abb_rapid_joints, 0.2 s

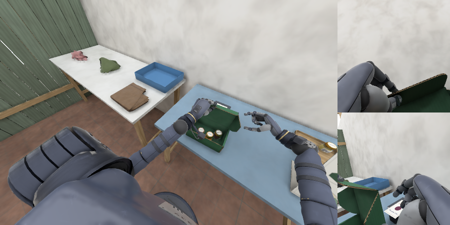R joints 41 19 -23 56 112 -59 -37, 655 -86 198, -10 87 -47, 81 35 47, 38, tips 15 11 124, 15 83 126, 6 44 75, -10 41 66, -21 39 60. L joints 5 10 -18 110 -17 -9 38, 598 91 252, 84 -37 -40, -44 -2 -90, 0, tips 16 -40 124, 16 -55 125, 6 -45 63, -10 -43 56, -22 -42 51. Torso joints 765. Base. Head 35 48. Camera 114 45 675, 55 38 -74, 57 -82 0
T_ROB_R: MoveAbsJ [40.8,19.2,-22.6,56.4,111.6,-59.2,-36.8], vmax, fine, tool0;
T_ROB_R: g_MoveTo 37.6;
T_ROB_R: Set_thumb [14.6,10.7,124.2];
T_ROB_R: Set_index [14.6,82.8,125.5];
T_ROB_R: Set_middle [6.1,43.7,74.5];
T_ROB_R: Set_ring [-9.5,40.5,66.1];
T_ROB_R: Set_little [-21.2,39.1,59.6];
T_ROB_L: MoveAbsJ [4.7,10.4,-17.5,109.8,-16.6,-9.0,37.9], vmax, fine, tool0;
T_ROB_L: g_MoveTo 0.0;
T_ROB_L: Set_thumb [15.7,-40.4,123.6];
T_ROB_L: Set_index [16.3,-54.9,125.4];
T_ROB_L: Set_middle [6.4,-44.7,63.2];
T_ROB_L: Set_ring [-10.2,-43.3,55.6];
T_ROB_L: Set_little [-21.9,-41.8,50.6];
Set_torso [764.9];
Set_base [0.0,0.0,0.0];
Set_head [35.0,48.1];

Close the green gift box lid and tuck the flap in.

T_ROB_R: g_MoveTo 38.1;
T_ROB_R: Set_thumb [14.7,10.0,124.1];
T_ROB_R: Set_index [14.6,83.2,125.5];
T_ROB_R: Set_middle [6.1,43.8,74.2];
T_ROB_R: Set_ring [-9.6,40.5,66.2];
T_ROB_R: Set_little [-21.0,39.1,59.6];
T_ROB_L: MoveAbsJ [4.7,10.4,-17.5,109.7,-16.6,-8.9,37.9], vmax, fine, tool0;
T_ROB_L: Set_thumb [15.7,-37.5,123.5];
T_ROB_L: Set_index [16.3,-57.3,124.8];
T_ROB_L: Set_middle [6.4,-44.8,63.1];
T_ROB_L: Set_ring [-10.4,-43.6,55.3];
T_ROB_L: Set_little [-21.5,-41.8,50.6];
Set_base [0.1,0.0,0.0];
